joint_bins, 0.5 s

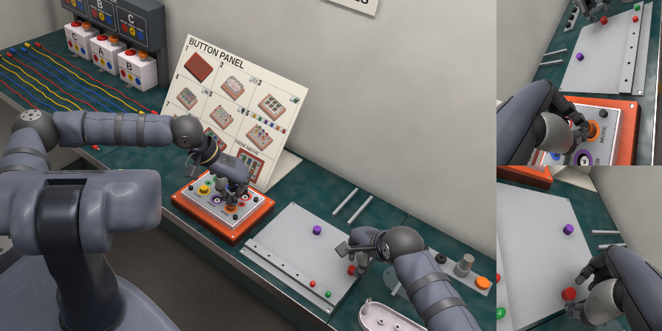R joints 81 61 -84 106 80 -53 9, 554 -227 890, 0 0 -100, 80 60 0, 15, tips 15 26 125, 15 68 125, 7 43 74, -10 41 66, -22 39 60. L joints 91 45 -90 103 90 -52 0, 540 90 921, 1 -1 -100, -53 85 -1, 0, tips 13 -38 123, 18 -50 125, 6 -43 68, -10 -41 60, -22 -40 55. Torso joints 610. Camera -136 -293 1724, 67 34 -66, 51 -86 6

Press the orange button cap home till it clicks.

122 127 126 126 123 134 128 18 128 133 127 128 125 128 128 128 128 128 128 128 128 128 128 128 128 129 128 128 127 128 0 129 126 129 127 130 128 128 128 128 128 128 128 128 128 128 130
